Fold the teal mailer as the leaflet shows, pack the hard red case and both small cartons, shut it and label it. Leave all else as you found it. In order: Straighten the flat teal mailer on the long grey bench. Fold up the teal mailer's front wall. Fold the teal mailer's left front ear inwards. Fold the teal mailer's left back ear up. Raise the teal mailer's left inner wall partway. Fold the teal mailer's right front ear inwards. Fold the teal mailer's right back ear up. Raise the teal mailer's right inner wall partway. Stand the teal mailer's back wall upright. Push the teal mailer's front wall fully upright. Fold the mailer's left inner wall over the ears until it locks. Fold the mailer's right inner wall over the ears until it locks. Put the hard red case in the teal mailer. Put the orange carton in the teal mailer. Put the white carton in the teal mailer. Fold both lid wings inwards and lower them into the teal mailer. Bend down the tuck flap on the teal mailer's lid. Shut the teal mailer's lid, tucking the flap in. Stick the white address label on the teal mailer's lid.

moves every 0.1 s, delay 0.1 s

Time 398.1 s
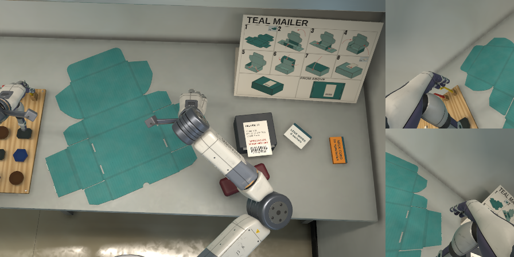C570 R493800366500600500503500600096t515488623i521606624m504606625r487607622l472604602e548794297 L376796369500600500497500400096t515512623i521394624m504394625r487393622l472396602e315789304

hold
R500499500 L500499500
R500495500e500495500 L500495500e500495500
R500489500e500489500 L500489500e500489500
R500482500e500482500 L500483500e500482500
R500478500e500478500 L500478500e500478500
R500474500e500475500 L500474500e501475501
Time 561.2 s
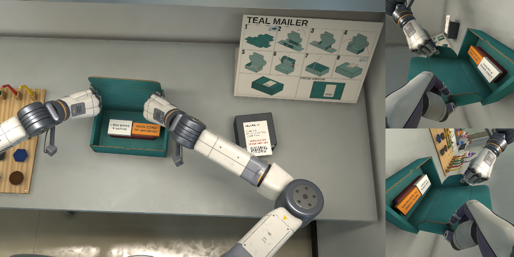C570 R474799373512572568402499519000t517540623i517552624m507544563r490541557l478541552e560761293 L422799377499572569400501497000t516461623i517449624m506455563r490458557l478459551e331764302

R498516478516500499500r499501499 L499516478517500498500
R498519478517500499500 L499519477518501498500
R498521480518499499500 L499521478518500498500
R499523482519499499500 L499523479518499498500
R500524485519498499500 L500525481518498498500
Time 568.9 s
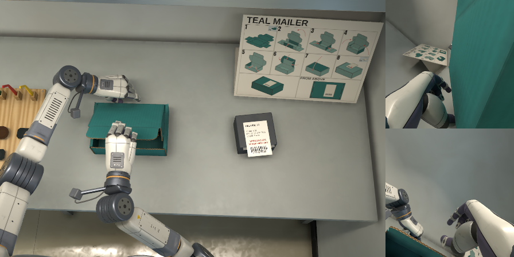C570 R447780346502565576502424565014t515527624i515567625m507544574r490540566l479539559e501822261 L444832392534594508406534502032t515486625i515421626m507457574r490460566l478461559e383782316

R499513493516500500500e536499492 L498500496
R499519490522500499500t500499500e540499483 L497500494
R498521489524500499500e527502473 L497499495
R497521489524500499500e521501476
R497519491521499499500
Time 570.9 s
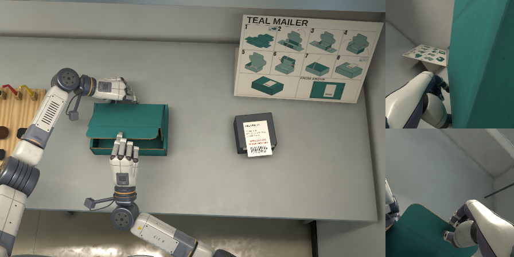C570 R446795347502514599500401514000t515537625i516556626m507544574r490540566l479539559e519820257 L443832390534594508406534502032t515486625i515421626m507457574r490460566l478461559e380784314

Rt501512495i502488495m500499498r500500499l500500499
Rt502523489i504477489m500500497r500500497l500500497
R500500501501500500500t504531484i506472484
R500499502506500500500i505474486m500500497r500500497
R500498505510500500500t503529486m500500497r500500497l501501498
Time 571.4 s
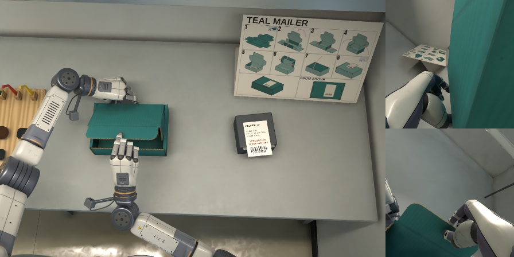C570 R446795347502513599500401513000t516540624i517553624m507544572r490540563l479539557e519820257 L443832390534594508406534502032t515486625i515421626m507457574r490460566l478461559e380784314

R500497507509500500500m500500497l501501498
R500497508m500500497r500500497l501501498
R500503503m500500497r500500497l500500498
R500511499
R499518497t504528486m500500497r500501497l500500498
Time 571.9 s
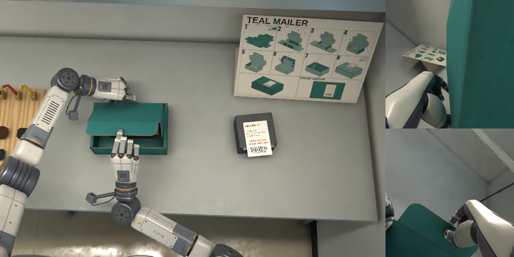C570 R447794349502504600501400504000t515541623i517554625m507544567r490540560l479540554e519820261 L443832390534594508406534503032t514486624i515421626m507457574r490460566l478461559e380784314

R499521499
R499522503t504526487m500500497l500501498
R500521506t505523489i506472485m500501498r500501499 Lt503499500
R500520509 L501502499t504499500
R500520510t504513494i505476489 Lt506499500
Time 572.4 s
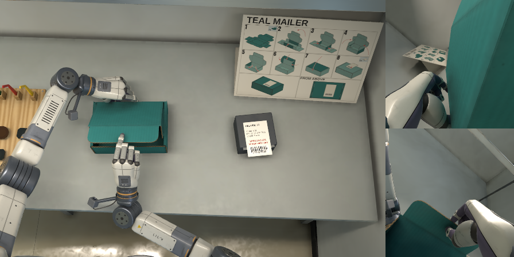C570 R446802347502502600501400502000t514549620i516559626m507545563r490542557l478541551e518820260 L443831391534594508406534503033t511486624i514421625m507457574r490460566l478461559e380784315

R500523511494501499500t502503499i502490497m500499500 Li501499500
R501526510488501499500t500494502i500498499m500499501r500499500 Lt507499500
R501524510482500499500t500492502i501499499 Lt508499501i502499500
R501523513479500499500t499494502i501495499 Lt509498501
R502519516478500500500t500495501i501492498 Lt510498501i503499500
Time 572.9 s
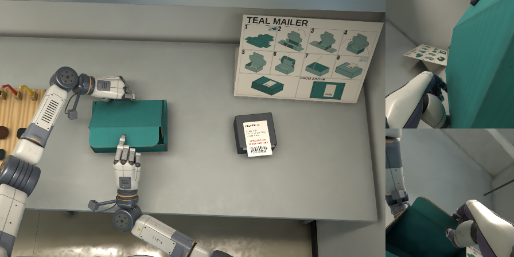C570 R446810348503516599501401516000t514545621i515570627m507544562r490541557l478541551e518821257 L442831391534594508406534502033t512487624i513421625m507457574r490460566l478461559e381783315

R501511510479500501500t500491501i501497498r500500502l500499501 Lt508498500
R500499496479500501500t501481502i500509498m500499505r500500504 Lt504498500i502499500
R500489487479500500500t501485502i500503498m499499505r500499505l501498505
R499480482478500500500t501480502i499510500m499499508r500499509e491504484 Lt501499500
R500475484477500501500t500490501i499505501m499500506r500499506e486504493 Lt499500500
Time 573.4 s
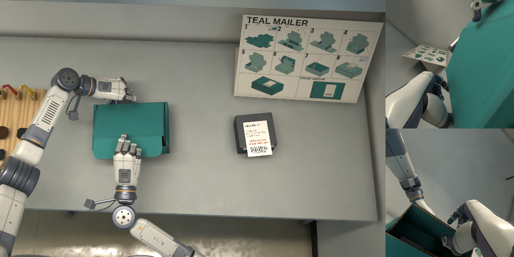C570 R447811347503553585501415553016t515525624i515570624m506543569r490540562l479539555e514823249 L443832390534594508406534502031t520484625i517420625m507457574r490460566l478461559e380784314

R500468492475500501500t500486501i500513501r499501504l500500502e475503509 Lt498500500i499501500
R499462501473500501500t500491500r500500501l500500502e469498534 Lt497501500
R498458512475499500500m500501501e474487564
R498459521479499500500l500500502e484476580 Lt497501500
R500472528481499500500m500500501l500500502e491472573
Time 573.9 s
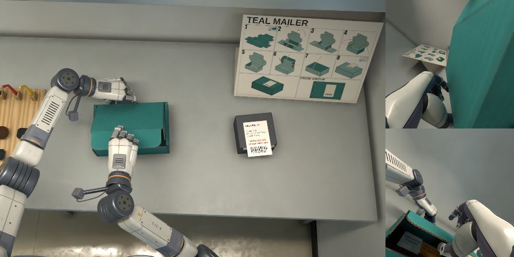C570 R446796346502580560502440580036t515512624i515582625m506543573r490540566l479539558e505822260 L443832390534594508406534502032t517485625i515420625m507457574r490460566l478461559e380785314

R501488528484500500500e490477549
R501498518489500500500
R500499507
hold
Li499500500
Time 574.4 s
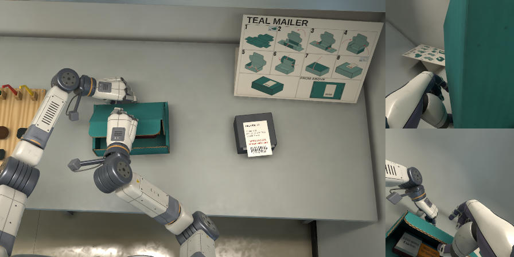C570 R446790355501590543502457590037t515511624i515583625m506543574r490540566l479539560e500813282 L443832390534594508406534502032t515485625i515421625m507457574r490460566l478461559e380785314

hold
hold
R500499495
R500498490
R501498487
R501498488
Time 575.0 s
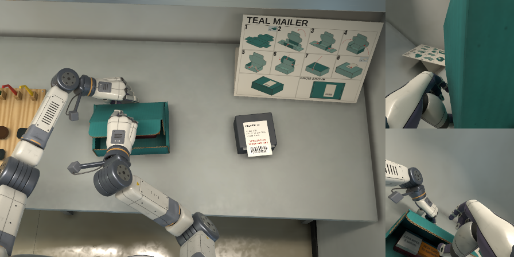C570 R446790352501590544502456590037t515511624i515583625m506543574r490540566l479539560e500813281 L443832390534594508406534502032t515485625i515420625m507457574r490460566l478461559e380785314

R501498493
R500499497
hold
hold
R503501498510497500500
R505499499518495500500e541502488
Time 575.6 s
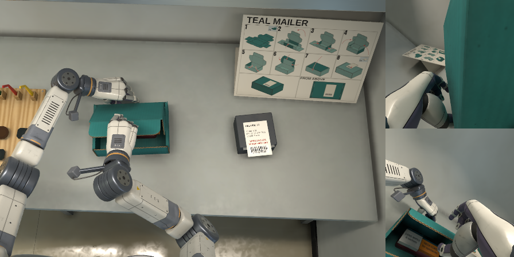C570 R447789350501590544502456590037t515511624i515583625m506543574r490540566l479539560e500814280 L443832390534594508406534502032t515485625i515420625m507457574r490460566l478461559e380785314

R505489508512495500500e536491510
R503478522499496501500e515475537
R499483531489498500500e500471544
R498495530487499499500e495476533
R499501518490500499500e494487518
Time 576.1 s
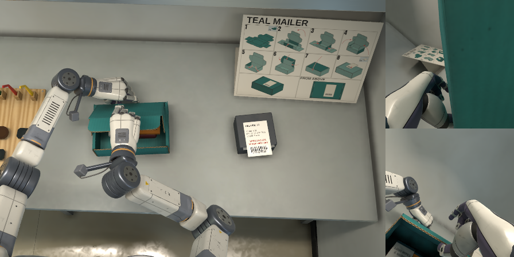C570 R448784356498586551497448586037t515511624i515583625m506543574r490540566l479539560e511808288 L443832390534594508406534502032t515485625i515420625m507457574r490460566l478461559e380785314

hold
hold
R500500500
hold
R500501498503500500500t500512500i500488500 L499500500499499500500
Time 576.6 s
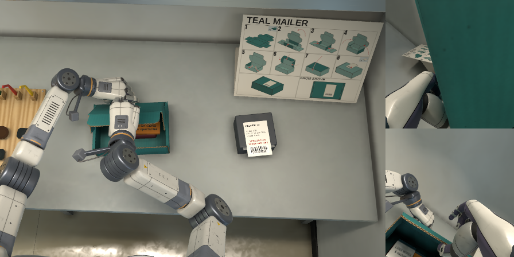C570 R448784361498590544496456590037t515511624i515583625m506543574r490540566l479539560e509804293 L443832390534594508406534502032t515485625i515420625m507457574r490460566l478461559e380785314

R501502494509500501500 L499500500499498500500
R501504488515500501500t500499500i500488500 L499500499500497500500
R501506484521500501500t500499500i500497500 L499500499500497500500
R501507484524500501500t501508499i501491498m500500499r500501499l500500499 L499500500500497500500
R500507486525500501500t500504500i499495500m500501500r499500500l501500500e526513468 L499500500500496500500
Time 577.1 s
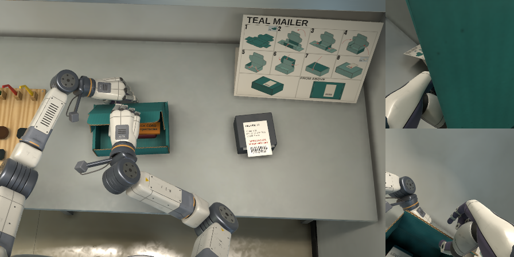C570 R448785358498581559497441581026t515516624i515571626m506543574r490540566l479539560e514809286 L442832390534594509406534499032t515485625i515420625m507457574r490460566l478461559e378786313

R500506490525500501500t500512500e523509472
R500507495525500501500t500503501i499498501m500500501e520507475 Lt500501500
R500507499525500501500t500504500e515506479
R500507501525500501500t500503499i501495499e511504485
R500506502523499501500t500503500i500499500
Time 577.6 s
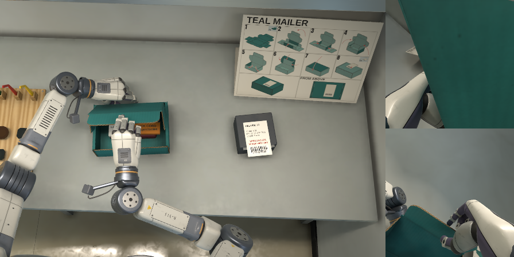C570 R448787355496545589498411545012t515526625i515565626m506543574r490540566l479539560e525814271 L442832390533594510406534496032t515485625i515420625m507457574r490460566l478461559e376787312

R500506502518499501500
R500503501512500501500t500504500i500496500
R500501501t500505500i501494500
R500500500502500500500t500505500
Rt500505500i501495500
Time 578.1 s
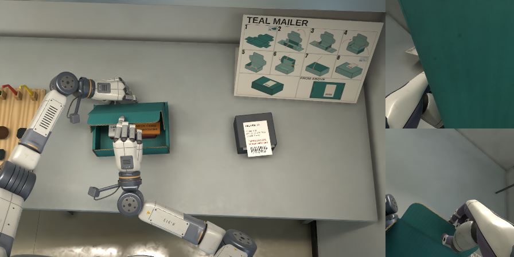C570 R448788355495524597499403524004t515532624i516559626m506543574r490540566l479539560e527814270 L442832390533594510406534496032t515486625i515420625m507457574r490460566l478461559e376787312

R500500500t500505500i500495500
Rt500505500i500499500
Rt500505500
Rt500505500
R501502499504500500500t500501499i500498499
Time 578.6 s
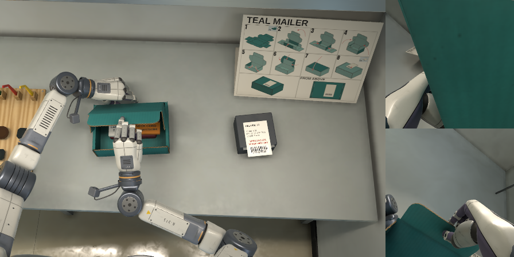C570 R448788355495524597499403524000t515538625i516556626m506543574r490540566l479539560e527814270 L442832390533594510406534496032t515486625i515420625m507457574r490460566l478461559e376787312

R501507497511500501500t501511495i502487495m500500498r500501498l500500499
R500513494516500501500t502522490i504476489m500500497r501500497l500500497
R500516492514500501500t503529486i506470485
R500518492510500500500m500500497r500500497
R500519494t503526487m500500497r500500497l501501498
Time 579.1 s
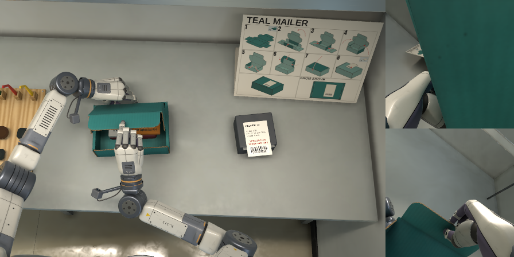C570 R448792353495507600500400507000t515542623i517554625m506543572r490540564l479539557e527814269 L442832390533594510406534496032t515486625i515420625m507457574r490460566l478461559e376788312

R500520497i506471484m500500497l501501498
R500520500m500500497r500500497l501501498
R499519504t504524488i506470484m500500497r500500497l500500498
R499518507 Lt502499500
R499515508i506471484m500500497r500501497l500500498 Lt503499500i501500500
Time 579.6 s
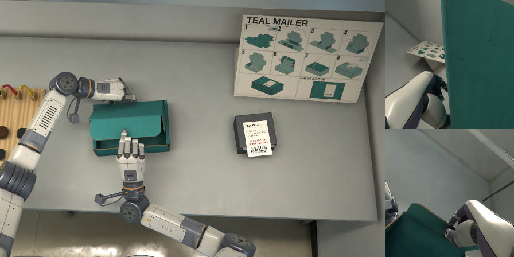C570 R448800351495502600500400502000t515543623i516554625m506544567r490540559l479540554e526815268 L442832390533594510406534496033t513487624i514421625m507457574r490460566l478461559e377787312

hold
Rt504527486i506472485m500500497l500501498 Lt504499500
Lt505499500
Rm500501498r499501499
R499504504t503526487i505474486l500501499 Lt505499500
R500508506498499500500t503523489i505476488r499501499
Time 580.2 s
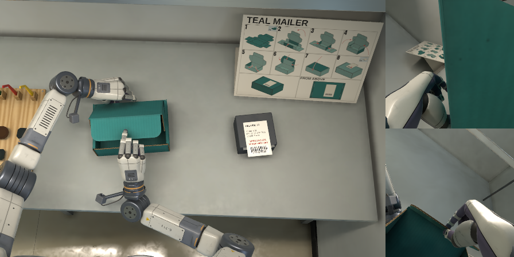C570 R448802352495501600500400501000t515541624i516553625m506544563r490541557l478541551e525815268 L442832390534594510406534496032t514486624i515421625m507457574r490460566l478461559e377787312

R500513507497498500500t502517493i503483493 Lt505499501i501500501
R500515508493498499500t501506498i501494498
R500517509488499498500t500499500i500501500r500500501l500499501 Lt506499501
R500516510482500498500t499497500i499501499
R501514510479500498500t500501499i500496498 Li500502500
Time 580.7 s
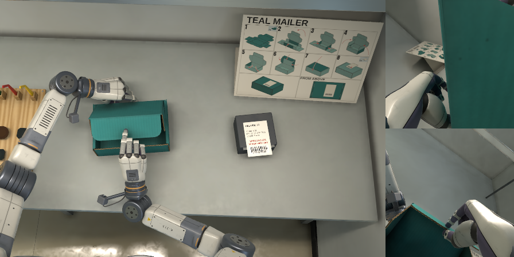C570 R448806353493507599500400507000t516538624i516559626m506545563r490542556l478542551e526815267 L442831390534594510406534496033t514487625i515420626m507457574r490460566l478461559e377787312

R501512508479500498500t500502499i500495498e504500494 L501501499500499500500
R501510505479500499500t501498499i501496498m500500502r500499501l501500501e503500495 Lt504498500
R501499497479500499500t500487499i500506498m500498504r500500503l500500503e503501493 Li500502499
R501488487478500499500t500492500i500504499m500499507r500499504l501499503 Lt503498499
R501476482478500498500t500487500i500515499m500500504l500499502 Lt502498499
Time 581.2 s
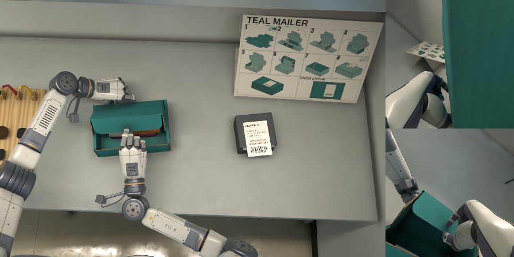C570 R448811354493539592498408539006t515532624i516562625m506544564r490541558l478541553e528816264 L442832390534594510406534496032t517486625i515421626m507457574r490460566l478461559e377787312

R501472483479500498500i500514500m500500503r500499505l501498503 Lt501499499i500499500
R500480490486500498500i500513500m500500502r500500505l501499503 Lt500499500
R500492496i500503501m500500505l501499503 Lt499500500
Ri500496501m500500505r500500502 Li500499500
Rr500500501l500500502 Lt498501500
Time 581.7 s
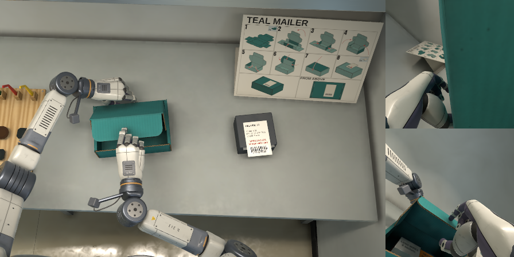C570 R449803347495563578496422563027t515520624i515580625m506543571r490540565l479539558e527817263 L442832390534594510406534496030t518484624i515421625m507457574r490460566l478461559e376788312

Ri500495500 Lt498501500
Ri500496500
R501490503496499500500t500492500i500506500e500496510
R503469506487498500500i500508500e495491529 L499501500500499500500
R503452514480498499500e484484549 L499501500500498500500
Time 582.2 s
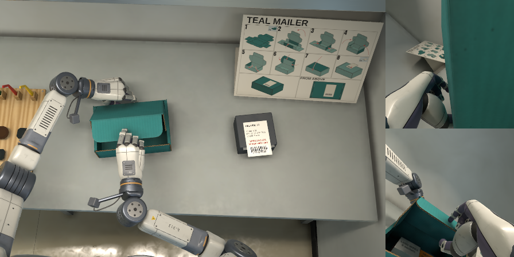C570 R449801348494565576495424565030t515516624i515578626m506543574r490540566l478539559e526815268 L442832390534594510406534495031t516485624i515421625m507457574r490460566l478461559e376788312

R500449522478498498500i500503500e472478561 L499501500500497500500
R497460530478498497500 L499500500500497500500
R495478533479498498500 L499500500500497500500t499501500
R496493527484499499500e486477534 L499499500
R498500514492500499500 L500500499500498500500t500501501
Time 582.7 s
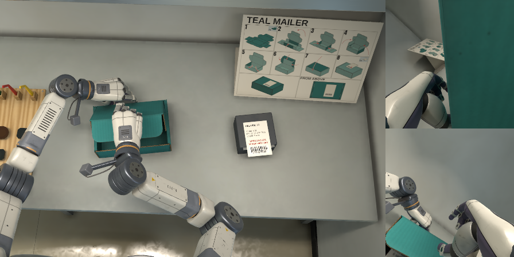C570 R449783360495588548491452587037t515511624i515583625m506543574r490540566l478539559e514804292 L442832390533594512406534491031t515485624i515421625m507457574r490460566l478461559e374789310

L500500499500499500500t500501501
hold
hold
R502519493
R503534486499500500500
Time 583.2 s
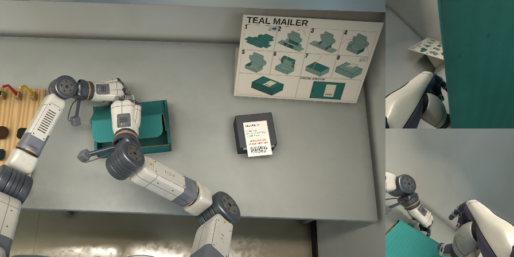C570 R448784361495590544491456589037t515511624i515583625m506543574r490540566l478539559e515803293 L441832390533594512407534490033t514486625i515421625m507457574r490460566l478461559e374790310

R503534487498500500500
R501519496498500500500 L500499499
R500515503498500500500
R499518505497500500500 Lt501499499
R499520507495500500500
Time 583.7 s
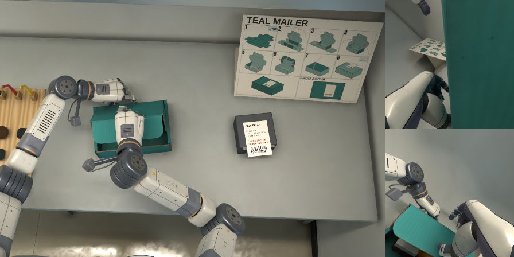C570 R449795358496591542491458590037t515511624i515583625m506543574r490540566l478539559e518808287 L442832390533594512407534490033t514486625i515421625m507457574r490460566l478461559e374790310

R499520508493500499500t500500501e499498502
R499523509489500499500e497496506
R499525509487500499500
R499525508
R500523505498500499500
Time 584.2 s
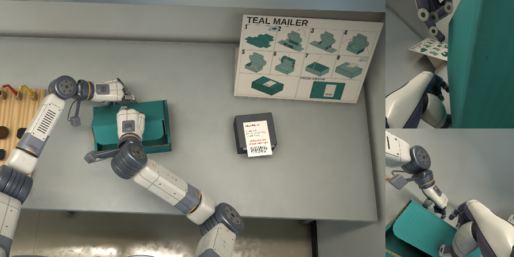C570 R449807361497597526490474596039t515509625i515583625m506543574r490540566l478539559e516807287 L441832390533594512407534490031t515485624i515421625m507457574r490460566l478461559e374790310

R500521503t500504500
R500518502501500500500 Lt501501501
R500514500t501505500
R501511497503500501500t501506500
R501509494506500501500t501506499 Lt502500500
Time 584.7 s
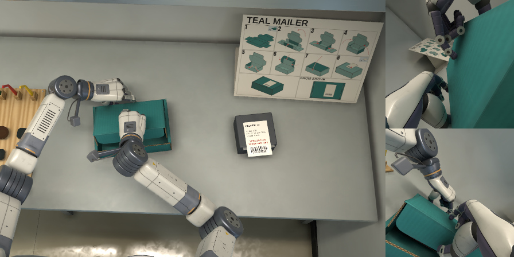C570 R449816362497597526490474596040t514508625i515583625m506543574r490540566l478539559e517810284 L441832390533594512407534490033t514487625i515421625m507457574r490460566l478461559e374790310

R501509493508500501500t501506500i500494500m500500499 Lt502499500
R501510492508500501500t501512499i501485499m500500497r500500497l501501498
R501510491507500500500t501517499i501480498 Lt502499500
R501510491505500500500t501510500i501487499m500500497r500500497l501501497
R500509493501500500500t500502500i500493499m500500497r500500497l500500498 Lt500499500
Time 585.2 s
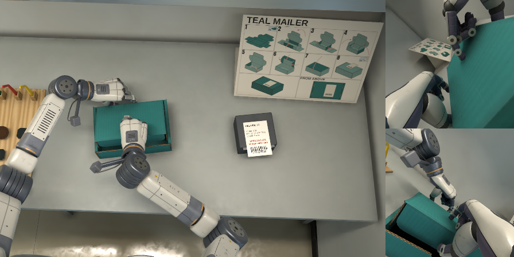C570 R449819359496593536490464593036t515511624i515582626m506544572r490540564l479539558e520812277 L442832390533594512407534490033t516486625i515421625m507457574r490460566l478461559e374790310

R501506496493500500500m500500497l500500498 Lt499500500
R501503499486500499500m500500497r500500497l500500498
R501502501481500498500i501493500m500500497r500501498l500501498
R501504502479500497500i501493500m500500497r500501498
R500507503479500497500t501507500i501492500l500501498e488488524
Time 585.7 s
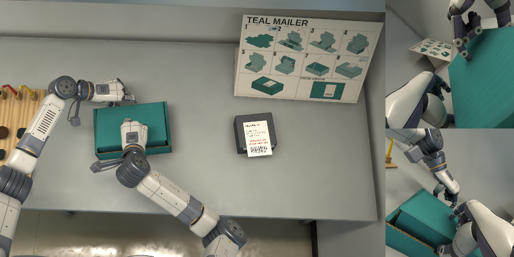C570 R449821357497597524490475596040t514508624i515583625m506544568r490541560l479540555e519812279 L441832390533594512407534490032t516486625i515421625m507457574r490460566l478461559e374790310

R500509503481500498500t501509500i501491500r500501499e493486524
R500509503485500498500t501511500i501489500l501500500e498486520
R500510502490500499500t500513500i501488500e501490513
R500506501495500499500i500495500m500500501
Rt500496500i500508500m500500506r500499503l500499503
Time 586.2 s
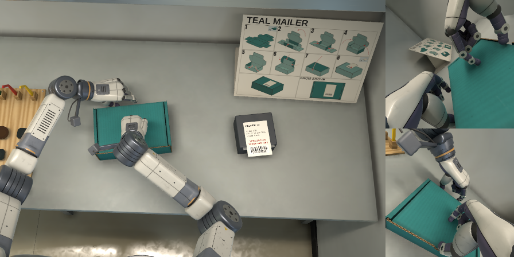C570 R450824358500600499490501599029t515515625i515575625m506544566r490542559l479541553e516806289 L441832390533594512407534490032t516486625i515421625m507457574r490460566l478461559e374790310

Ri500510500
Rt500494500i500510500m500500506
Ri500510501m500500504r500500502l500500502
Rr500500502
Ri500511500l500500502
